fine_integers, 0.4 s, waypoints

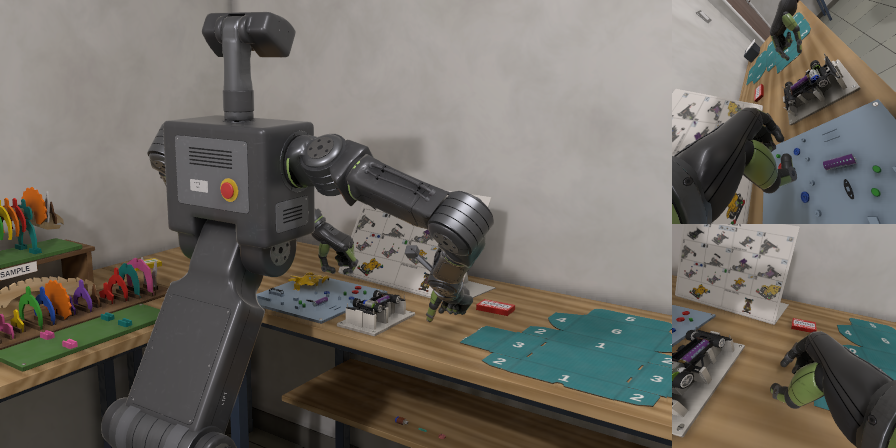R 340 -309 47, 20 48 -86, 98 -13 15, 17, tips 15 24 124, 15 70 125, 7 44 74, -10 40 66, -21 39 60. L 400 6 70, 13 -6 -99, -18 98 -8, 10, tips 18 -29 106, 17 -65 108, 7 -44 75, -10 -40 66, -21 -39 60. Base. Camera -1182 -1092 664, 80 56 -23, 57 -82 0
34045,-30852,4712,-20872,-19036,-7138,1730,1539,2425,12419,1524,6951,12524,656,4360,7395,-966,3970,6636,-2143,3926,5955,40005,618,7048,-2859,29988,-1074,1044,1775,-2880,10627,1748,-6489,10815,660,-4358,7466,-1023,-4038,6615,-2140,-3874,5955,0,0,0

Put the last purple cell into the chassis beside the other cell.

34035,-30859,4745,-20872,-19036,-7136,1809,1512,2377,12421,1508,6955,12532,648,4285,7334,-970,3970,6641,-2136,3928,5895,34807,3235,6278,516,31445,152,1029,1787,-2919,10622,1742,-6494,10810,658,-4359,7477,-1036,-4051,6596,-2084,-3871,5989,6,0,4
